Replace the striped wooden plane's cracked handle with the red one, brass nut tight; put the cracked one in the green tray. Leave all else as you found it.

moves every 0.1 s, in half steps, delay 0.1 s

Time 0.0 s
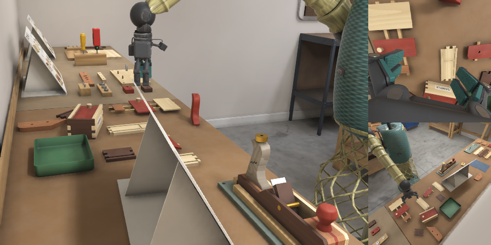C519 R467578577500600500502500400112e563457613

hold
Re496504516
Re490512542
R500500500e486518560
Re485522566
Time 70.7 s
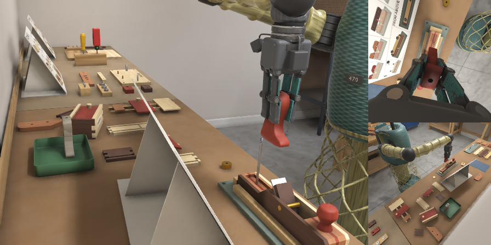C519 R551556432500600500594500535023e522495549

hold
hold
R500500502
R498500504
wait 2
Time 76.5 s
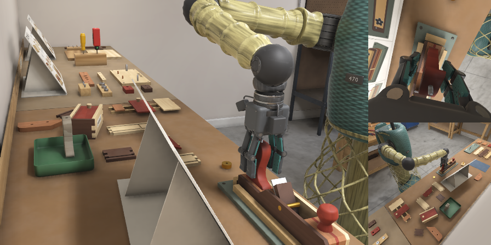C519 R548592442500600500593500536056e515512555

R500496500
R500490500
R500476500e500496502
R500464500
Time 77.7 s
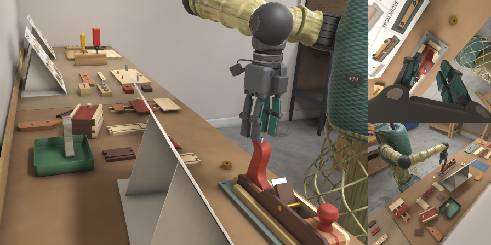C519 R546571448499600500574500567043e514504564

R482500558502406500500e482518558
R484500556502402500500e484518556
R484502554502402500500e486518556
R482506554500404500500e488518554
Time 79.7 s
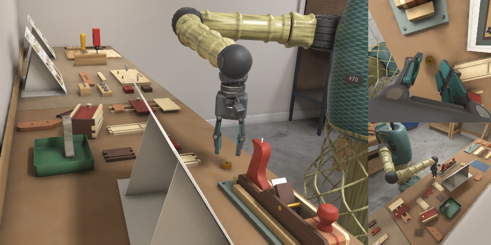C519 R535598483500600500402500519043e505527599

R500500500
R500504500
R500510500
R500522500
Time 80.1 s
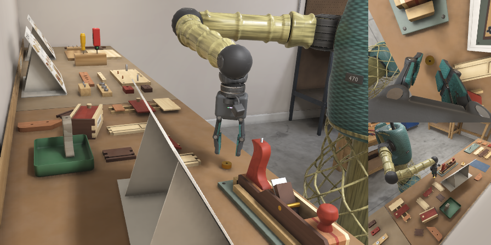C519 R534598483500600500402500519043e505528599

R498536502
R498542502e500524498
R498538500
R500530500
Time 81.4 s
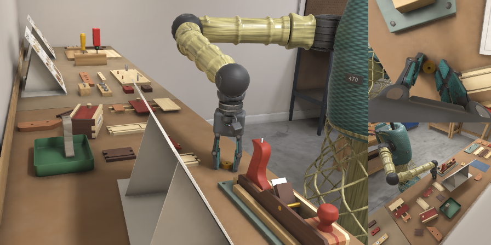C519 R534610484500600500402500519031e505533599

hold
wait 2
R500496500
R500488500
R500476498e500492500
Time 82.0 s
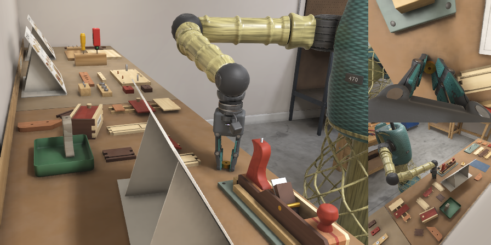C519 R534609484500600500402500519023e505533599

R502462498e500486502
R502448500
R500432500e500468506
R502420496500498500500e502464498
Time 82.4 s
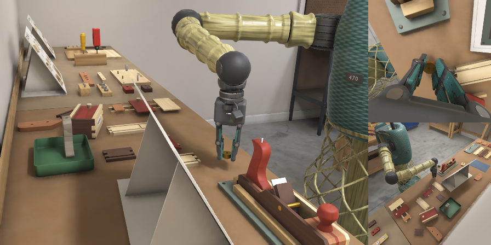C519 R534600484500600500402500519023e505529599

R506416488e502460492
R510412476502494500500e504456474
R514412464502490500500e506452460
R520424448500488500500e508462444
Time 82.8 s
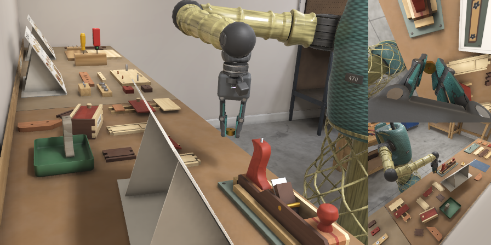C519 R535582480500600500401500516023e506520597

R525436432500484500500e511468428
R529452418500482500500e513476416
R533466412500484500500e517482408
R533478418500484500500e517490418
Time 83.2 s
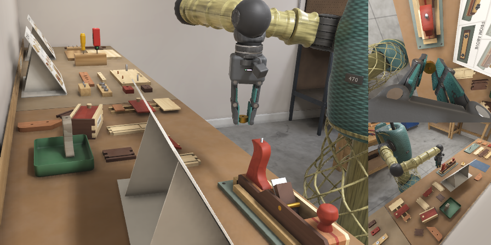C519 R541569465501600501400501504023e508513583

R529490428498486502500e517498428
R520496446498490502500
R514500464498494500500
R508498482
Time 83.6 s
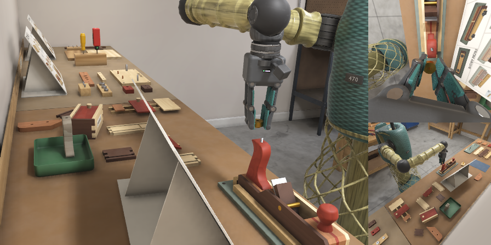C519 R546567451500600501400500495023e512512567

hold
R500498498
hold
hold
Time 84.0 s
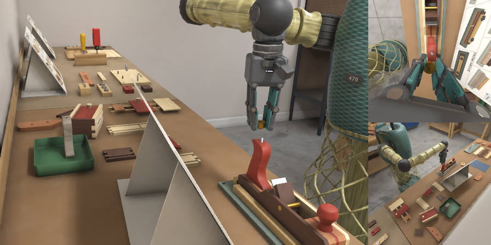C519 R546567449500600500400500494023e512511565

hold
R502502496
R500504490
R502506482
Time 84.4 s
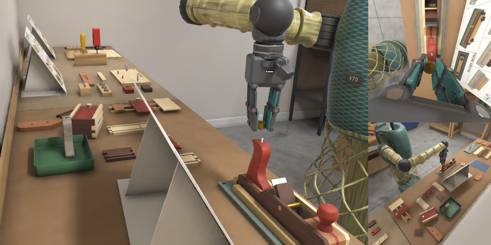C519 R547567449500600500400500494023e512511564

R504506476
R504506478e506508478
R502504484
R500504492
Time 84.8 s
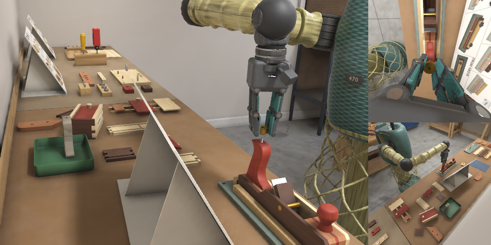C519 R547569444500600500400500494023e514512560

R500504496
R502508500
R502510500
R500512500
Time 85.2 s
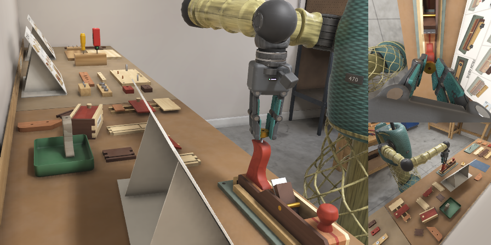C519 R547570444500600500400500494023e514513559

R500514500
R500510500
hold
hold
R500504502500542500500e500502498
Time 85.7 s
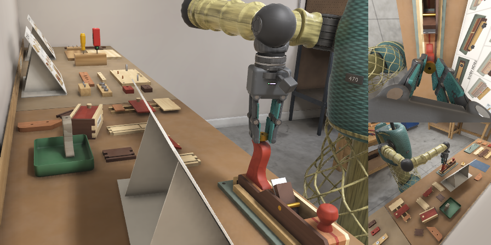C519 R547572443500600500400500494023e514514559

R500504502500584500500e500498500
R500504502500600500500
R500504502502602500500e502488500
R500504502502602500500
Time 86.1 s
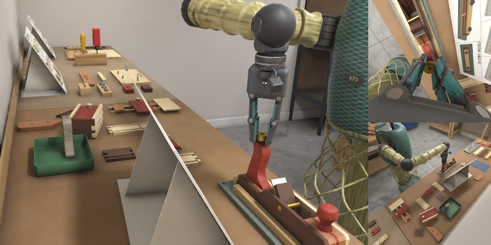C519 R547572443500600499409501542023e514512559

R500504502500604500500e502488500
R500504502500604500500e502490500
R500504502502602500500e502490500
R500504502502602500500
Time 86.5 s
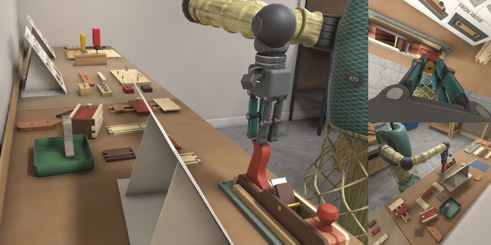C519 R547572443500600499463501593023e514509559

R500504502500604500500e504482498
R500504502500604500500e502490500
R500504502500602498500
R500504500500602500500e504482500
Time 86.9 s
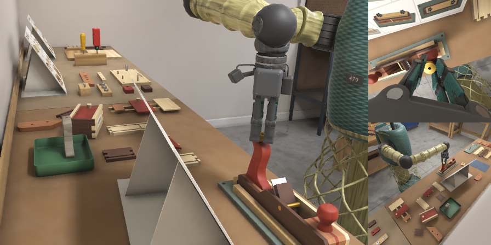C519 R547572443500600500537501593023e515506559

R500504500502604500500
R500504500500604500500e506482496
R500504502500602500500
R500504500500602500500e506482496
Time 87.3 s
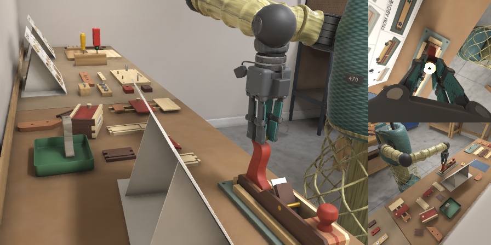C519 R547572443500600500591500541023e516501559

R500504500500606500500
R500504500500608500500e506480498
R500504500500606500500
R500504500500606498500e508476498
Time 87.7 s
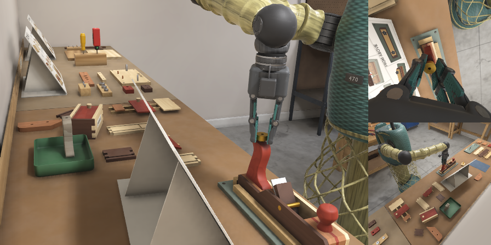C519 R547572443499600500594500466023e518496558

R500504500500608498500e510474498
R500504502500608500500e510476498
R500504502500608500500e510476498
R500504502500610500500
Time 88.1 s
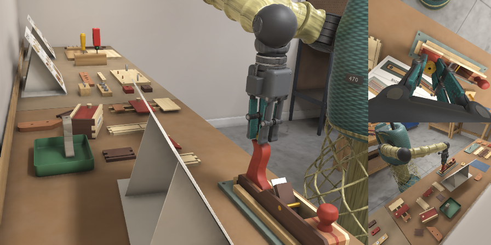C519 R547572443500600500542500409023e520490558

R500504502500608500500e514468496
R500504502500608500500e512472498
R500504502500606500500
R500504502500608500500e518464494
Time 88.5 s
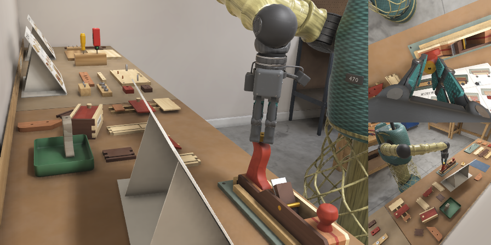C519 R547572443500600500464500407023e523484557

R500504502500604500500e516470496
R498504502500574500500
R500504502
R500504502500506500500
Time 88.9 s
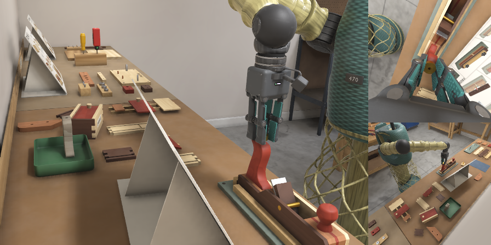C519 R547572443500600500413500451023e527477556

hold
R500504502500500500515
hold
hold
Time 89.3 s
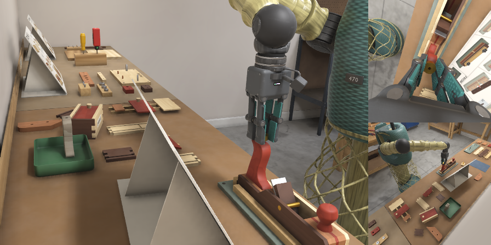C519 R547572443500600500411500454024e527476555

hold
R502500498500498500500
R502500498500464500500e492514502
R502500500500420500500e482530506
